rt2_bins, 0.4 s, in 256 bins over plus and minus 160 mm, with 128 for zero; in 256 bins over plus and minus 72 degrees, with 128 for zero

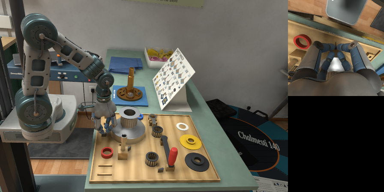R 324 -48 898, 2 1 -100, 45 89 2, 18, tips 0 -18 158, 18 0 157, 0 18 157, -18 0 157. Base. Camera 374 -851 1550, 13 86 -50, 99 -9 10

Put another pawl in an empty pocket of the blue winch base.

0 129 128 126 128 128 128 227 128 128 128 128 128 128 128 128 128 128 128 128 128 128 128
